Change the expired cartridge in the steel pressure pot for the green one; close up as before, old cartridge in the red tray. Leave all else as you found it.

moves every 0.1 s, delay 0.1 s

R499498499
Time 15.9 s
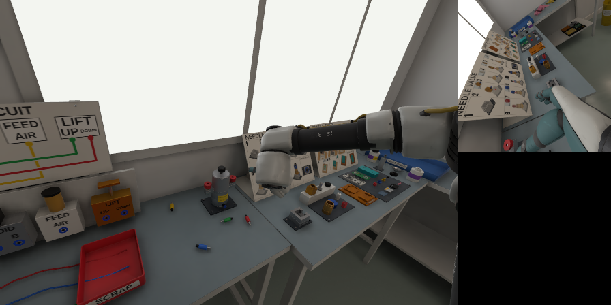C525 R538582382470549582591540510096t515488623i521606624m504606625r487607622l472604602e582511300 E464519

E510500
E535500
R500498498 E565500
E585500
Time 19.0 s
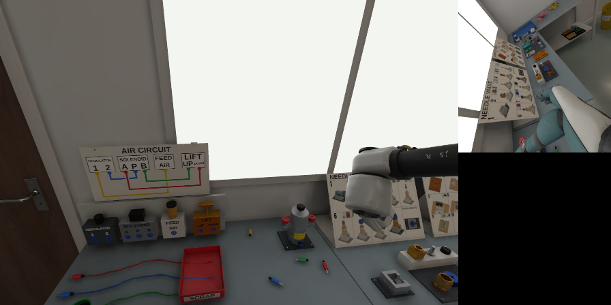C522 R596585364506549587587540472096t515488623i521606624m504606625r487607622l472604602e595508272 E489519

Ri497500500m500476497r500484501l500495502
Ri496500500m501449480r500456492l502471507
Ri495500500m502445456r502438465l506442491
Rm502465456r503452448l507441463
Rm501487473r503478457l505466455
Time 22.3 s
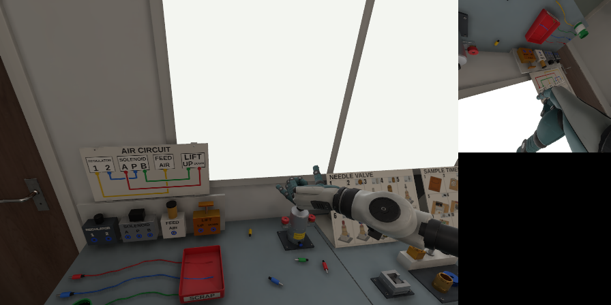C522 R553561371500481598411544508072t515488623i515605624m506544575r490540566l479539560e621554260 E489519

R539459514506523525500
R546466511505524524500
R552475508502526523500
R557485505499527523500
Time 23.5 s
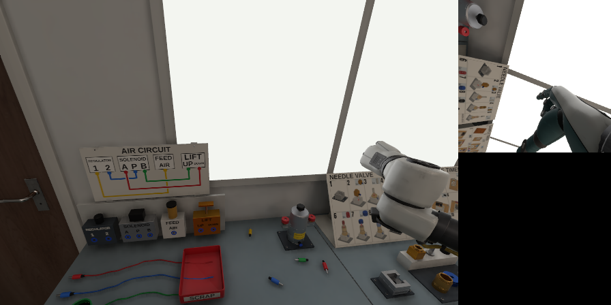C522 R616560366587535535465493593072t515488623i515605624m506544575r490540566l479539560e622562260 E489519

R516535465477518514500
R508537473478511516500
R501533490486503516500
R494527505493497516500e491540512
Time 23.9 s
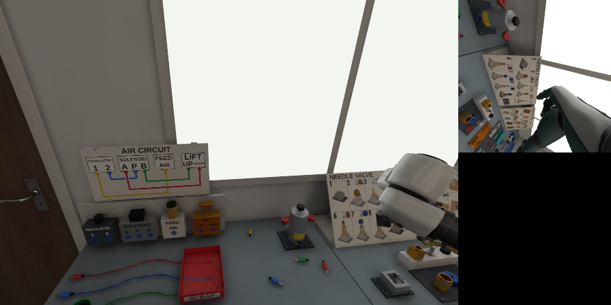C522 R622577353580559503484517597072t515488623i515605624m506544575r490540566l479539560e621570261 E489519

R489523513497494515500e488539514
R485519516499493513500
R481517517500492513500
R479515517500492512500
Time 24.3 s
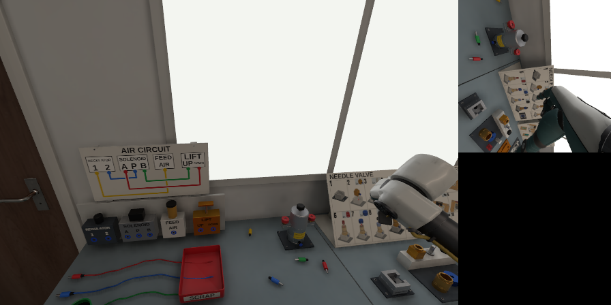C522 R617588358566575507472516595072t515488623i515605624m506544575r490540566l479539560e615585267 E489519

R478512516500492511500
R477511516500491510500
R477509515501491509500
R477507514501492508500
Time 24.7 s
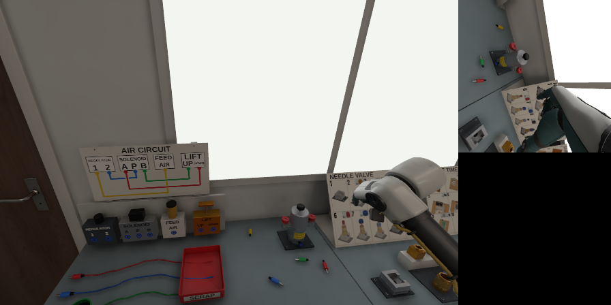C522 R607594365552584514458511590072t515488623i515605624m506544575r490540566l479539560e608594274 E489519

R478504513501493507500
R479503512501494506500
R481502510502494505500
R483501508502495504500
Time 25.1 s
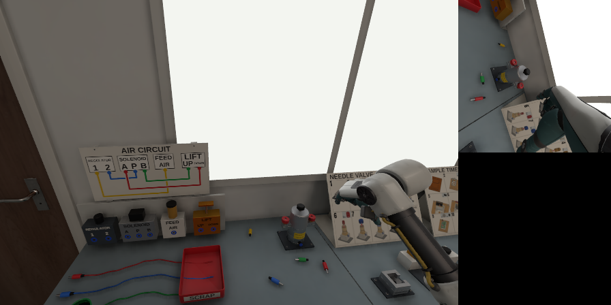C522 R598597371541589520449505586072t515488623i515605624m506544575r490540566l479539560e601600280 E489519

R486499506501496504500
R489499504500497503500
R492499503501497502500
R495499501
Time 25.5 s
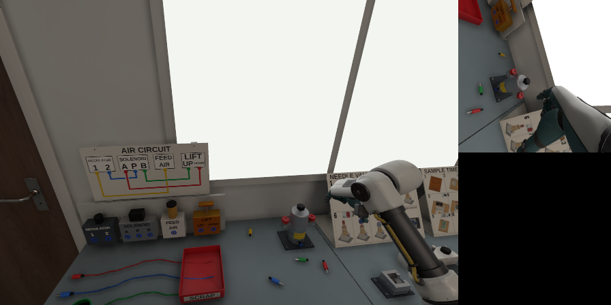C522 R593598374536591523444501583072t515488623i515605624m506544575r490540566l479539560e598601282 E489519

R497498499
hold
R499498499
hold
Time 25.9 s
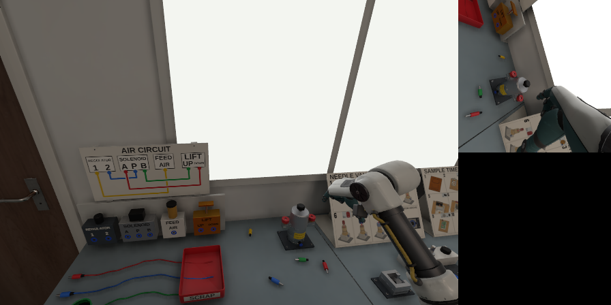C522 R592598375535590524443500582072t515488623i515605624m506544575r490540566l479539560e598601282 E489519

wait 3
R498496498
hold
hold
R499498498
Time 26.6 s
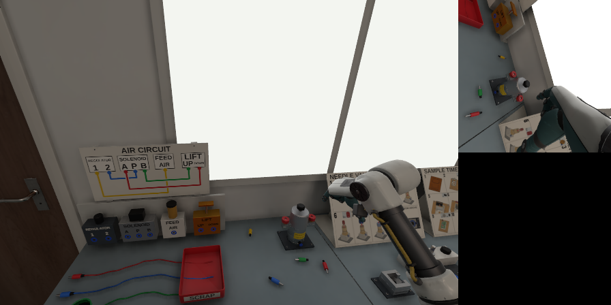C522 R592597374535590524443500582072t515488623i515605624m506544575r490540566l479539560e598601282 E489519

hold
hold
hold
B499498504
B496491514
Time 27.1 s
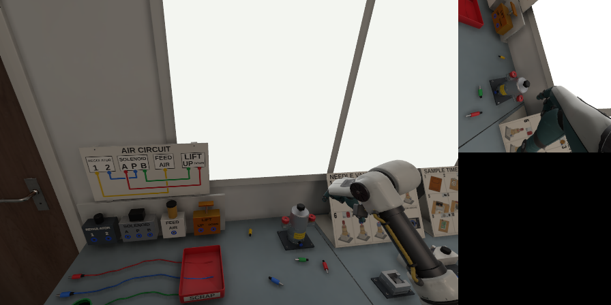C522 R592597374535590524443500582072t515488623i515605624m506544575r490540566l479539560e598601282 E489519

B492483527
B488475539
B485469547
B484466552
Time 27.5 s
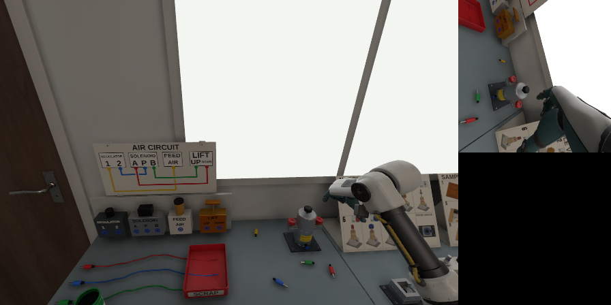C522 R593597374535590524443500582072t515488623i515605624m506544575r490540566l479539560e601601283 E489519

B485466553
R496498500500500500500 B486468550
B487472543
B490478534
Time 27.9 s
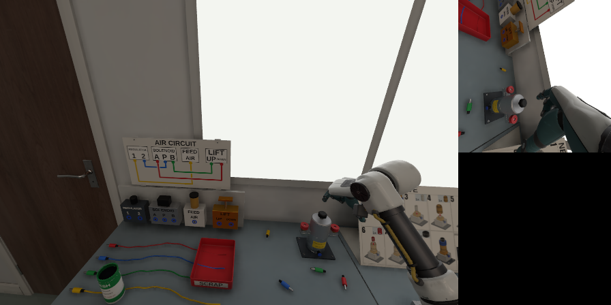C522 R592597374535591524443500582072t515488623i515605624m506544575r490540566l479539560e598601284 E489519

B494486522
hold
hold
hold
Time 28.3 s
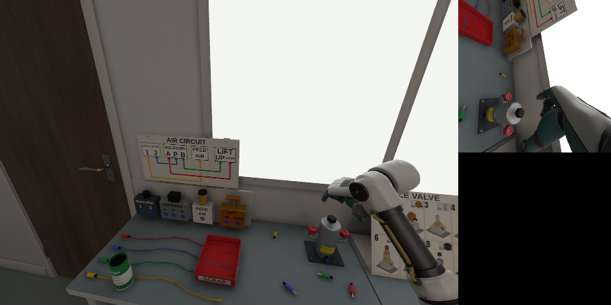C522 R591597374535591524443500582072t515488623i515605624m506544575r490540566l479539560e597601283 E489519

R499498500
hold
hold
hold
